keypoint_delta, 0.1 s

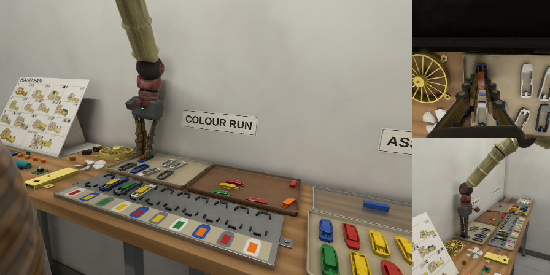R -200 232 768, -8 100 3, 93 9 -35, 13. Base. Camera 267, 1 22 98, 100 -4 0

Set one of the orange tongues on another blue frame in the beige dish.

R502503499504500497495499500 B500500500
